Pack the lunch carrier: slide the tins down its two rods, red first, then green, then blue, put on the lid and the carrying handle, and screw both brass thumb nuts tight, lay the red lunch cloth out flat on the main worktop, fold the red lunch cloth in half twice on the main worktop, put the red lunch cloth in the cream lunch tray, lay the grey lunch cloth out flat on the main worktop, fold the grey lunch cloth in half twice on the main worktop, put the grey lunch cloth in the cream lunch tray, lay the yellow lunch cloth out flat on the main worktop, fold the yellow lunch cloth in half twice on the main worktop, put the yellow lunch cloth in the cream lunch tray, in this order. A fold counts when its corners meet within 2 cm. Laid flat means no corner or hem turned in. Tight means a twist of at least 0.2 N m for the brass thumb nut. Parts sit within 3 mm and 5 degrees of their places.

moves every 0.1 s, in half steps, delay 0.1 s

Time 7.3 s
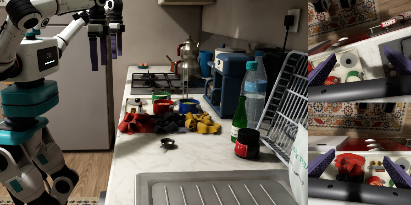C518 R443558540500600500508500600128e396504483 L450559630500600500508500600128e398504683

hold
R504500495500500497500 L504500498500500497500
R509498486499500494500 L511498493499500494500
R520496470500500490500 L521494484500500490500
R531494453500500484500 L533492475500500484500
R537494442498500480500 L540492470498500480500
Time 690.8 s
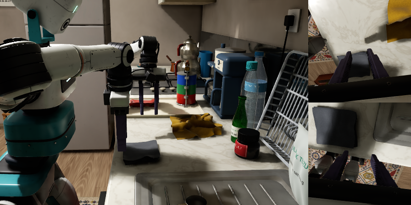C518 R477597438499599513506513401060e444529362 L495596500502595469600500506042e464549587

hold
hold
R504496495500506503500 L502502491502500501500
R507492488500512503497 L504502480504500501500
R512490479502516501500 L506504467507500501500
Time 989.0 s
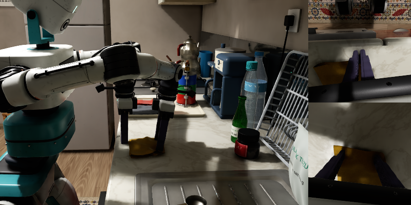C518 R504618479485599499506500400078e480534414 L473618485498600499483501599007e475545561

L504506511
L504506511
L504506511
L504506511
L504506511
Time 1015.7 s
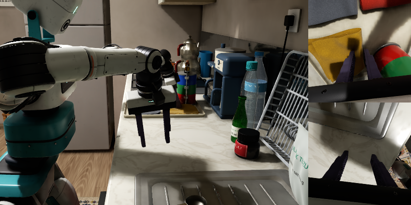C518 R502597439509596528402513488061e446528364 L531614585532593520494481598024e444553609

L499488502
L497480500499500502500e501484498
L496476499
L494472498497498500500
L493472497496498502500
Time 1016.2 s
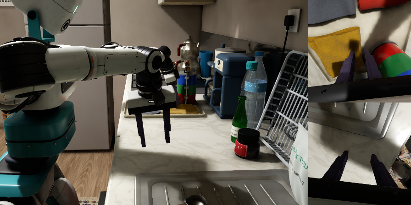C518 R502597439509596528402513488061e446528364 L530609585531593519494482598024e444550609

L495474493495500503500
L498478490495500503500
L499482486495500503500
L500484482495500503500
L499488476493500505500
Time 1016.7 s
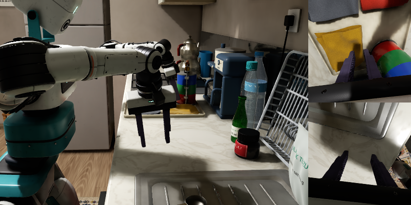C518 R502597439509596528402513488061e446528364 L529603582529595515494486599024e444549608

L499490473493498505500
L498492470493498505500
L498492470493500505500
L498496470493500505500
L499500473495500503500
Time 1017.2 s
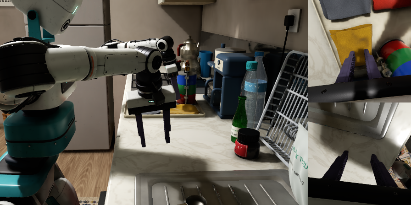C518 R502597439509596528402513488061e446528364 L529600574524597509494492600024e448547606

L499502473496500505500
L500500472496500505500
L501500473495500503500
L503500474495500503500
L503502474495500503500
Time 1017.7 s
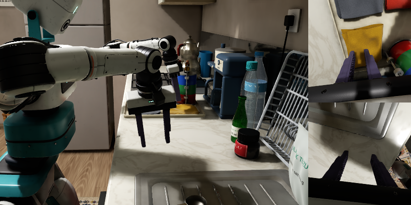C518 R502597439509596528402513488061e446528364 L529601567520598505494497600024e451547603

L501502473496500505500
L502502478496500505500
L503500484e506492492
hold
hold
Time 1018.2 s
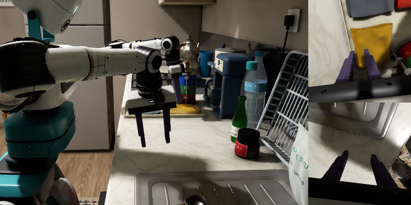C518 R502597439509596528402513488061e446528364 L529601561517598501494500600024e455547599

L500502500
hold
hold
hold
L494500501500500497500
L489502501498500493500
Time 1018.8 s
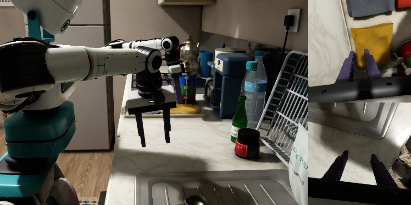C518 R502597439509596528402513488061e446528364 L529601561517598501494500600024e455547599

L483502505499500489500
L482502506501500486500
L481504505501498483500
L481504505500498484500
L481504505500500484500
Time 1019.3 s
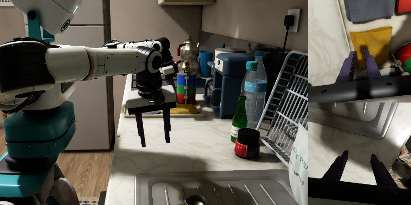C518 R502597439509596528402513488061e446528364 L525602562529596502494500600024e447548606

L483504505500500484500
L483504505501500483500
L483504505501500483500
L485504506500500484500
L486504504501500486500
